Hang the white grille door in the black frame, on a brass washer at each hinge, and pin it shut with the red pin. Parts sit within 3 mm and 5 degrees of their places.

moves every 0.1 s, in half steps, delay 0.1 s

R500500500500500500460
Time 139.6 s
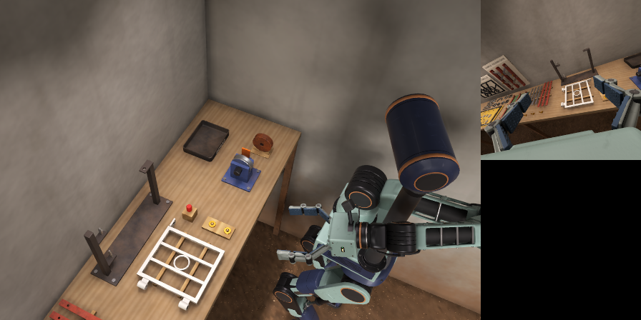C552 R534747388407532520527518594138e677755399

R498494496500500500460
R499484488500498500460
R497464474500496500460
R494442459500494502460e478486478
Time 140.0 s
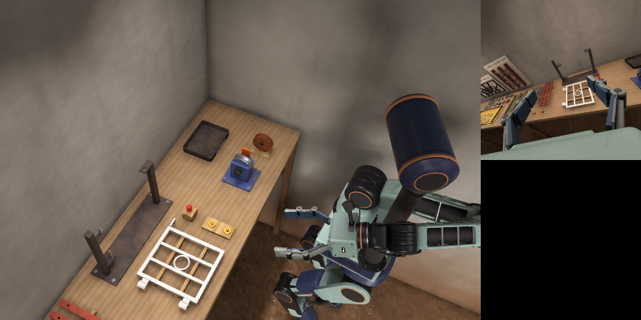C552 R534743385407532519526519595102e676753399

R493424449502492502460e471484471
R494414443502490502460e467482468
R494406443500488502473e465470474
R494404445500490504500e463472474
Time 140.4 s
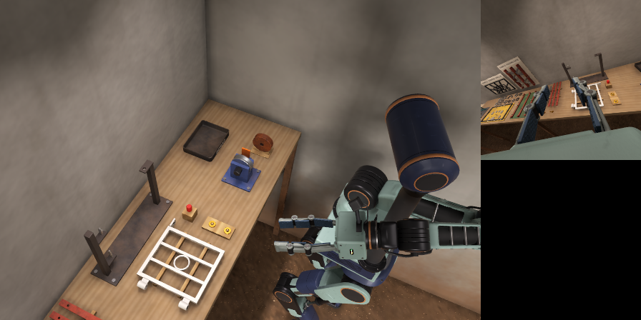C552 R533728375406531514520518596051e671750393

R497400451501490506500e462472476
R500400458503490508500e463480474
R503394468503492510500e464480478
R506392477501492512500e462480478
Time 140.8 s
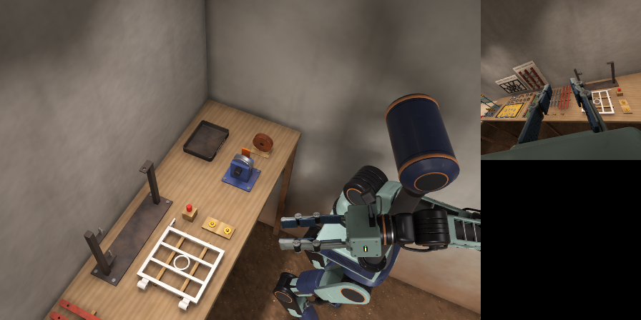C552 R533703364404526508512517598046e660743386

R509392487501494514500e467480485
R512392497502496516500e467482485
R517392506504496517500e471482489
R520394516504496517500e471484491
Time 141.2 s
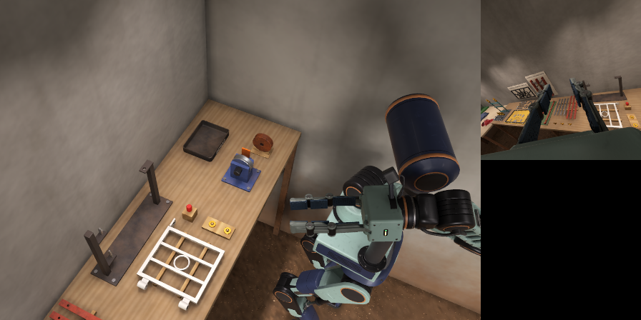C552 R535680363401516505507516598046e652738383

R524394525504498519500e476484496
R525400531502500520500
R528402537502502520500e485480505
R531404546504502519500e484482502
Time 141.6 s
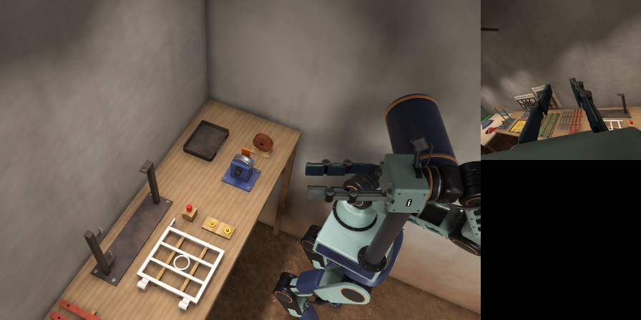C552 R540660368400504504505515599046e649735383

R533408550504502519500e491478511
R536412556504502519500
R540418562504504519500e497480514
R541422569504506517500e493482509
